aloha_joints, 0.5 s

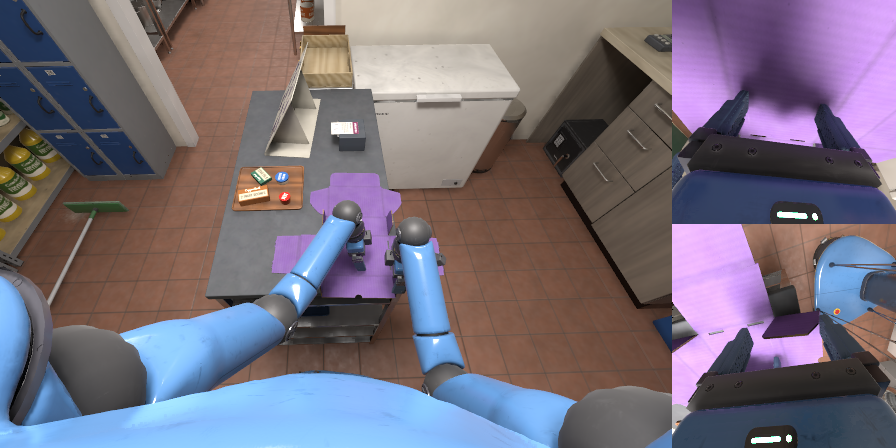R joints -12 5 102 0 -108 -80, 450 -136 64, -1 0 -100, -100 -4 1, 94. L joints -24 22 70 12 -85 -63, 531 -32 18, 1 -23 -97, 100 6 0, 94. Torso joints 803. Base. Camera 101 6 836, 55 6 -84, 10 -99 0
[-0.411, 0.382, 1.214, 0.212, -1.489, -1.106, 1.00, -0.212, 0.084, 1.788, 0.001, -1.885, -1.399, 1.00, 0.803, 0.000, 0.000, 0.000]

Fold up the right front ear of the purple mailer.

[-0.406, 0.400, 1.129, 0.221, -1.435, -1.127, 1.00, -0.199, 0.049, 1.805, 0.000, -1.851, -1.455, 1.00, 0.803, 0.000, 0.000, 0.000]
